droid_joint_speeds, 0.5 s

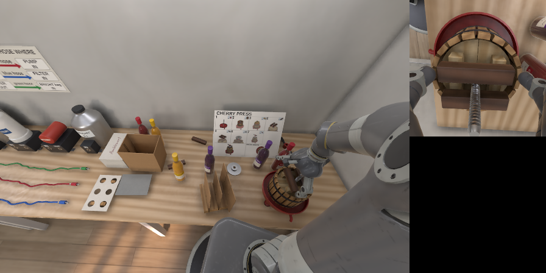R joints -42 4 -58 132 -10 54 -52, 410 -92 225, 0 1 -100, 95 32 0, 118, tips 0 -72 176, 30 105 172, 0 70 178, -30 107 170. Torso joints 755. Base. Camera 14 182 841, 61 21 -76, 32 -95 0

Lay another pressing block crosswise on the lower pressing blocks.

[-0.02, -0.08, 0.01, -0.03, -0.11, 0.08, 0.07, 0.21, 0.000, 0.000, 0.000, 0.000, 0.017, -0.016, 0.000, 0.000, 0.000, 0.000, 0.019, -0.015, 0.000, 0.000, 0.000, 0.000]
